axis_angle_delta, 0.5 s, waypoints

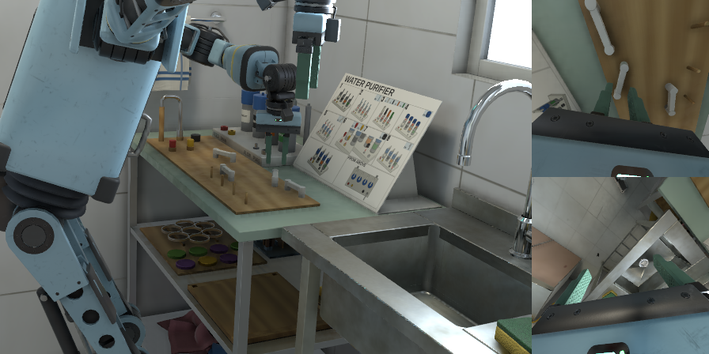R 334 -371 353, -1 0 -100, 42 91 0, 110. L 447 185 71, 1 0 -100, -96 27 -1, 28. Base. Camera -36 -1508 543, 25 93 -28, 97 -24 6

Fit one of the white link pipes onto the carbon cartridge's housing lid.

left position: 0.0 0.0 -4.1
base: 0.0 0.0 0.0
